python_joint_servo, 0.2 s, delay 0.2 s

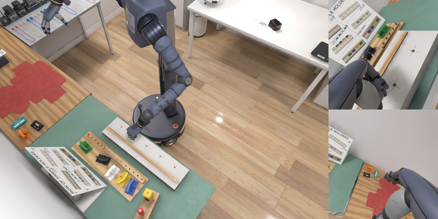R joints 100 35 -69 110 -106 96 -119, 512 -90 623, 0 0 -100, 98 17 0, 96, tips 15 -12 123, 21 106 124, 4 106 125, -13 107 122, -28 104 102. L joints -24 27 15 94 48 -42 -27, 359 423 85, 0 0 -100, -99 12 0, 0, tips 21 -44 80, 17 -48 125, 6 -44 74, -10 -40 66, -22 -38 60. Torso joints 941. Base. Camera 471 1151 1444, -23 -50 -84, -88 47 -3
right.servo_j([1.751, 0.618, -1.204, 1.924, -1.852, 1.677, -2.071])
right.gripper.move(0.096)
right.move_thumb(0.015, -0.012, 0.123)
right.move_index(0.021, 0.106, 0.124)
right.move_middle(0.004, 0.106, 0.125)
right.move_ring(-0.013, 0.107, 0.122)
right.move_little(-0.028, 0.104, 0.102)
left.servo_j([-0.427, 0.472, 0.262, 1.646, 0.831, -0.731, -0.473])
left.gripper.move(0.000)
left.move_thumb(0.021, -0.044, 0.080)
left.move_index(0.017, -0.048, 0.125)
left.move_middle(0.006, -0.044, 0.074)
left.move_ring(-0.010, -0.040, 0.066)
left.move_little(-0.022, -0.038, 0.060)
torso.move(0.941)
base.move(0.000, 0.000, 0.000)

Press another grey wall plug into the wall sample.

right.servo_j([1.750, 0.619, -1.204, 1.923, -1.851, 1.676, -2.073])
left.servo_j([-0.501, 0.598, 0.362, 1.497, 1.179, -0.692, -0.746])
left.move_thumb(0.022, -0.044, 0.080)
left.move_index(0.017, -0.047, 0.124)
left.move_middle(0.006, -0.043, 0.074)
left.move_ring(-0.010, -0.040, 0.067)
left.move_little(-0.023, -0.039, 0.060)
